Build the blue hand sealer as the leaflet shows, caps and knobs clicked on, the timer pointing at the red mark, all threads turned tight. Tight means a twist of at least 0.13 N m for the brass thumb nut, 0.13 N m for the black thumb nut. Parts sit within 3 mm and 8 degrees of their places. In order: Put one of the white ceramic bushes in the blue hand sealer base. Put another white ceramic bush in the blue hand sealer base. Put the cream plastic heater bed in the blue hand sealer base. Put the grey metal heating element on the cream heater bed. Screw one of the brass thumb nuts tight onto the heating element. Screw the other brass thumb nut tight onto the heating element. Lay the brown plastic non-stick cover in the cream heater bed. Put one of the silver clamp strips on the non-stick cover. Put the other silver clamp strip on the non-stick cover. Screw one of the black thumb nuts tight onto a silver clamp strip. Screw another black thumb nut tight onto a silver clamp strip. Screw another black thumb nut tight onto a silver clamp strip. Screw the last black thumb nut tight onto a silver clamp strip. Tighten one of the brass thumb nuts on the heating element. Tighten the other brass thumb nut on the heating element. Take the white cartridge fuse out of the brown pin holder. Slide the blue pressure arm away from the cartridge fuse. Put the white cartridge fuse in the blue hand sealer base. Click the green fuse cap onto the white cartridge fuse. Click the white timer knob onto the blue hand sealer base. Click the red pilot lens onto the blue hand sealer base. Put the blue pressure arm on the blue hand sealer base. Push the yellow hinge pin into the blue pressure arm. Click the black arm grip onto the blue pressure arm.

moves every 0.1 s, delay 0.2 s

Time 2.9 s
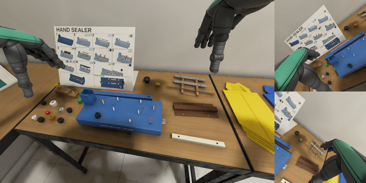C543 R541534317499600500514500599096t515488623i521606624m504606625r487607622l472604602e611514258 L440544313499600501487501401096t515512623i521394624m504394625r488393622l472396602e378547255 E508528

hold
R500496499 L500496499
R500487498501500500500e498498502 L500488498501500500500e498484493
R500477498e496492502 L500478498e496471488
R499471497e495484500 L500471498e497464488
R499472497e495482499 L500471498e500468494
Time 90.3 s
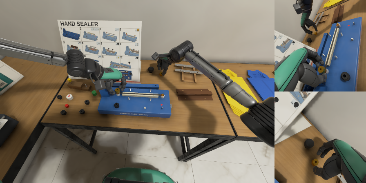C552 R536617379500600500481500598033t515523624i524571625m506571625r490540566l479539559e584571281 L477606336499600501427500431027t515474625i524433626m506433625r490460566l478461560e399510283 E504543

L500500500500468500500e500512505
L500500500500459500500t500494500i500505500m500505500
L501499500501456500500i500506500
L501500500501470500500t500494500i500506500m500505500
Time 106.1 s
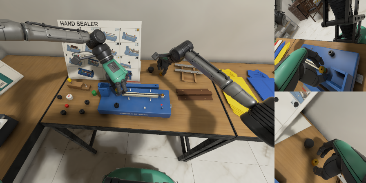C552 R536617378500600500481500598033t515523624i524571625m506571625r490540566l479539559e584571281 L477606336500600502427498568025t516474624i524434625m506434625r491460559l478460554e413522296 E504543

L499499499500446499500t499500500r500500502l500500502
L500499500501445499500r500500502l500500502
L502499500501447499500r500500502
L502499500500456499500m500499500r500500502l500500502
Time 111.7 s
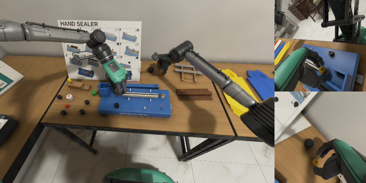C552 R536617378500600500481500598033t515523624i524571625m506571625r490540566l479539559e584571281 L477606337499600502417498556025t516474624i524435625m506434625r491460559l478460553e413522296 E504543

L499499499500445499500r499499504
L500500499500445500500i500499500m500499500r500499503l500500502e482473478
L502499500500447500500r500499503
L501499500501456499500r500500502
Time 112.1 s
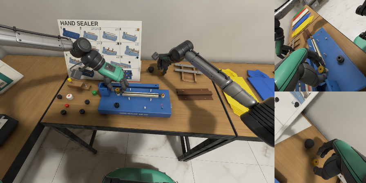C552 R537617378500600500481500598033t515523624i524571625m506571625r490540566l479539559e584571281 L476606337499600501400499491026t515474625i524433625m506433625r490460563l478461556e402514287 E504543

L499499501501467499500l501500502
L498499501501481500500r500500501e523472499
hold
Ll500500501
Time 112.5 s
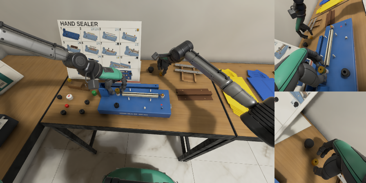C552 R536617379500600500481500598033t515523624i524571625m506571625r490540566l479539559e584571281 L476606337500600502416501445026t515474625i524432625m506432625r490459565l479461559e411498285 E504543

hold
hold
hold
hold
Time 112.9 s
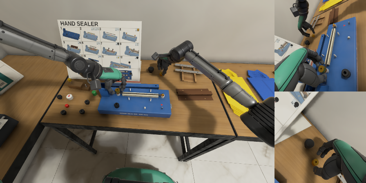C552 R536617378500600500481500598033t515523624i524571625m506571625r490540566l479539559e584571281 L476606337499600502417501445027t515474625i524432625m506432625r490459566l479461559e412497285 E504543

hold
hold
Le497503500
L501500499e492506499
Le489510499
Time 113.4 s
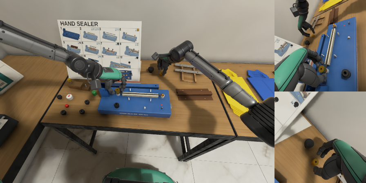C552 R536617379500600500481500598033t515523624i524571625m506571625r490540566l479539559e584571281 L477606337499600502417501445027t515474625i524432625m506432625r490459566l479461559e411498285 E504543

Le486512498
L500499500e483516497
Le479522496
L500500499499496500500e484518497
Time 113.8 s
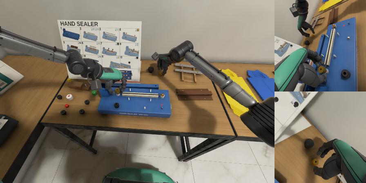C552 R536617378500600500481500598033t515523624i524571625m506571625r490540566l479539559e584571281 L477606337499600502417501444027t515474625i524432625m506432625r490459566l479461559e406503285 E504543

L500500499499489500500e490509497
L501500499500484500500
L501500499500482500500
L501499501501482499500
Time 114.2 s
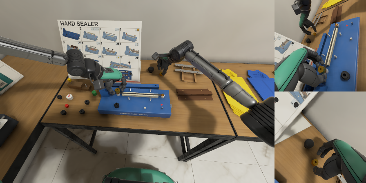C552 R536617378500600500481500598033t515523624i524571625m506571625r490540566l479539559e584571281 L477606336499600501427500432027t515474625i524432625m506432625r490459566l479461559e401508283 E504543

L500500500500476500500
L500500500500465500500t500499500i500501500e500513506
L501499500501457500500t500494500i500505500m500504500e513506514
L502498500501456500500
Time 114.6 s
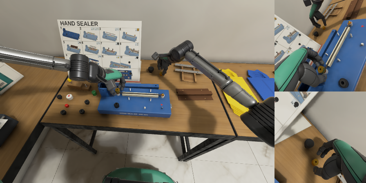C552 R537617378501600500481500598033t515523624i524571625m506571625r490540566l479539559e584571281 L477606336499600501453500412026t515474625i524432625m506432625r490459566l479461559e398515284 E504543

L501499499500480500500t500495500i500505500m500504500
L500501500500518500500t500500499i500504500m500504500
L499501500499543501500t500497499i500501500m500501500
L499501499499549500500t500492498i499502499m500502499r500500499l500500499
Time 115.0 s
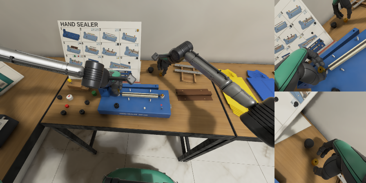C552 R536617379500600500481500598033t515523624i524571625m506571625r490540566l479539559e583571281 L477606337500600501476501403017t516470625i524439626m506437625r490459566l479461559e400516287 E504543

L500500499500543499500t500487497i499503498m500503498r500500497l501500497
L500499500501528499500i499505498m500504498
L501498500500515500500i499505498m500505498r500500497l501499497
L501499499499509500500i499505499r500500497l501500498e527474505
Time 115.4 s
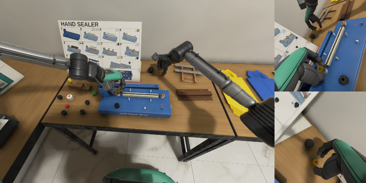C552 R536617379500600500481500598033t515523624i524571625m506571625r490540566l479539559e584571281 L477606336499600501427500432015t516467624i524439625m506437625r490459563l479461557e402507284 E504543

L500499501500507500500l500500498
L499499503501507500500r500500497l500500498e513489502
L500498502501508500500t499493498i500503499m500503499l500500498e496505500
L501499500500509499500t498491497r500499497l500499498e483517499
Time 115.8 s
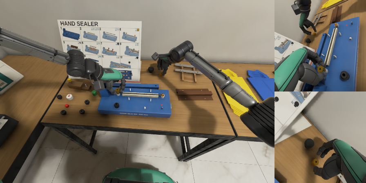C552 R536617379500600500481500598033t515523624i524571625m506571625r490540566l479539559e584571281 L477606336499600501419500441015t517468624i523439625m506438625r490460560l479460554e411498285 E504543

L501499500500509499500t498490497i499504499l500499498
L501499500500509500500t498488497m500503499r500499498
L501499500500509500500l500499499
L501499501500509500500r499499499
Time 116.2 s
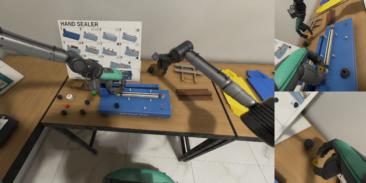C552 R537617379501600500481500598033t515523624i524571625m506571625r490540566l479539559e584571281 L477606336499600502413500451015t516468624i523439625m506438625r490459557l479459552e404506285 E504543

L501499501500509500500r499499499l500499499
L501499501500518500500
L501499501500531500500
L500499501500542500500t499487496r500499499e503530511
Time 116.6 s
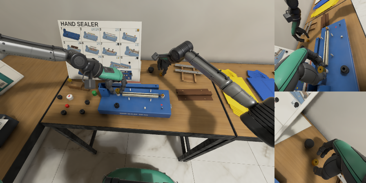C552 R537617379500600500481500598033t515523624i524571625m506571625r490540566l479539559e584571282 L477606337499600502404499472015t515469625i523440625m506438625r490458556l478458551e398516284 E504543

L500499501499550500500e520514520
L501499500499554499500t499492498i500502499m500502499e532506526
L502499500499555499500t500499500i500501500m500501500r500501500e541502528
L502499500500548500500t500501500i499500500m500499500e541498524
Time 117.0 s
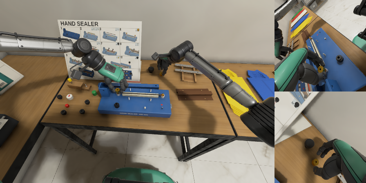C552 R537617378501600500481500598033t515523624i524571625m506571625r490540566l479539559e584571281 L476606336499600502405499532015t516468625i523439625m506438625r490457556l478458551e404523291 E504543

L502499499500529500500t499502500i500499500m500498500
L501499499499511500500t498501500i500498500m500497500
L499500499t499501500i500497500m500497500
Lt499503499i500495500m500496500r500501502l500501501
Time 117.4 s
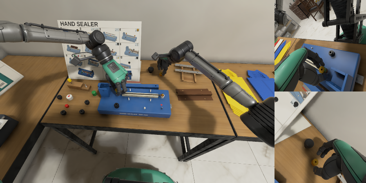C552 R536617379500600500481500598033t515523624i524571625m506571625r490540566l479539559e584571281 L477606336501600502429499570021t516473625i523438625m506436625r490458556l478458551e414523297 E504543

L499500499t499502499m500498501r500501503l501502505
Lt499501499r500501507l500501504
L499499499500495501500i500499500r500501506l501502504
L499500500500476501500t500499500l501501504
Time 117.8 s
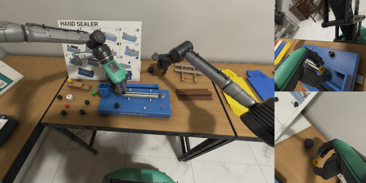C552 R536617379500600500481500598033t515523624i524571625m506571625r490540566l479539559e584571281 L477606336500600501429499570027t515475625i523433625m506433625r490459560l478460554e415524297 E504543

L499500500500457500500i500499500m500499500r500500502l501501504e472487482
L498499499500448499500r500500502
L499499499501446499500r500500502
L500499500501445500500e484473479
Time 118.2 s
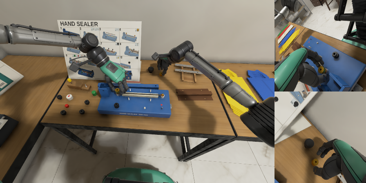C552 R537617379500600500481500598033t515523624i524571625m506571625r490540566l479539559e584571281 L476606336499600501402499518027t515474624i523432625m506432626r490460565l479461559e406519291 E504543

L501499500500448500500
L501499500500457499500
L499499501501468500500
L499499501501482500500e523474500
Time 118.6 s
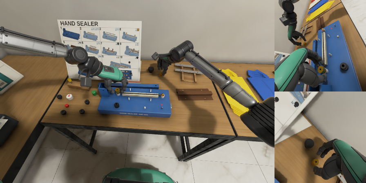C552 R537617378500600500481500598033t515523624i524571625m506571625r490540566l479539559e584571281 L477606336500600501409500458027t515474624i523432625m506432626r490460566l479461559e406504285 E504543

L499499500500493500500
hold
hold
hold
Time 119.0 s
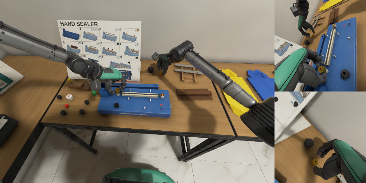C552 R537617379500600500481500598033t515523624i524571625m506571625r490540566l479539559e584571281 L476606336500600501417501444027t515474624i523432625m506432626r490460566l479461559e412497285 E504543

hold
hold
hold
hold
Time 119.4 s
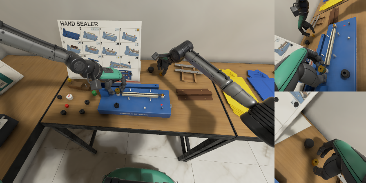C552 R536617378500600500481500598033t515523624i524571625m506571625r490540566l479539559e584571281 L476606336500600501417500444027t515474624i523432625m506432626r490460566l479461559e412497285 E504543

hold
Le493505499
Le489510499
Le485513498
L501500499e481518497
Le477524496
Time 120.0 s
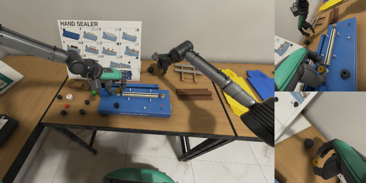C552 R536617379500600500481500598033t515523624i524571625m506571625r490540566l479539559e584571281 L476606337499600501417500444027t515474624i523432625m506432626r490460566l479461559e408501285 E504543

L500500500500498500500e479524496
L499499500500491500500e486515496
L500500499500484500500e488513496
L501500499500481500500
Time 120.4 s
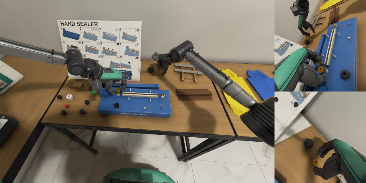C552 R537617379500600500481500598033t515523624i524571625m506571625r490540566l479539559e584571281 L476606337499600501421500439027t515474624i523432625m506432626r490460566l479461559e400509283 E504543

L501499501501480500500
L501499501500472500500e496512502
L501499501500463500500t500498500i500501500m500502500e506508509
L501499501501457500500t500495500i500504500m500506500
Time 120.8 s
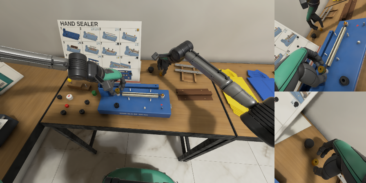C552 R537617378500600500481500598033t515523624i524571625m506571625r490540566l479539559e584571281 L477606337499600501443500417027t515474624i523432625m506432626r490460566l479461559e397515283 E504543

L501499500501458500500t500495500i500504500
L501500499500487500500t500495500i500505500m500506500
L501500499500524500500t500501500i500505500
L499500499500544500500t500497499i500501500m500502499
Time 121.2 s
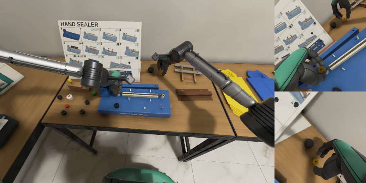C552 R536617379500600500481500598033t515523624i524571625m506571625r490540566l479539559e584571281 L477606337500600502486502401018t515470625i523437625m506437626r490460566l479461559e401517288 E504543

L498501499499547500500t500491498i500501499m500503498r500500498l500499499
L500500499499541500500t501488496i499502498m500505497r500500497l501500497
L501499500500529500500t500490497i499505498m500506497r500500497l501500497
L500499500501519500500r500500497l501500497e520475503
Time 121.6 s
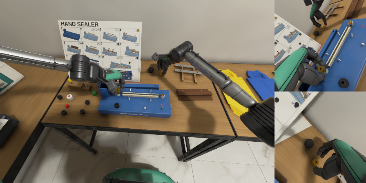C552 R537617379501600500481500598033t515523624i524571625m506571625r490540566l479539559e584571281 L477606337499600501432500427015t516468624i523438625m506438625r490460564l479461558e400510284 E504543

L500499501501514500500t500494499i500502500m500504499r500500497
L501499501501514500500r500500497l500500498e493511500
L501498500500515500500r500500497l500500498
L500499499499515499500t499490497i500502499l500500498
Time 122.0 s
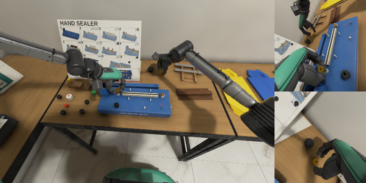C552 R536617378500600500481500598033t515523624i524571625m506571625r490540566l479539559e584571281 L477605337499600502416500446016t516470625i523439625m506440625r490460560l479461555e404504284 E504543

L500499500500515499500t499489497r500499498l500499498
L501499500500523500500t499490497i500503499
L501499499500533500500t499490497i499503499m500504498r500499498l500499499
L501499499500540500500r499499499l500499499e507523512
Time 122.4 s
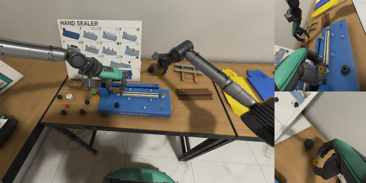C552 R537617378500600500481500598033t515523624i524571625m506571625r490540566l479539559e584571281 L477606337499600502405500468015t516469624i524439625m506439625r490460558l479460552e396519283 E504543

L500499500500547500500e523505521
L501499500500552500500t500493498i500502500m500503499e535497527
L501499499500554500500t500498500i500501500m500501500r501500500
L501500499500550500500t500501500i500500499m500499500l500501500
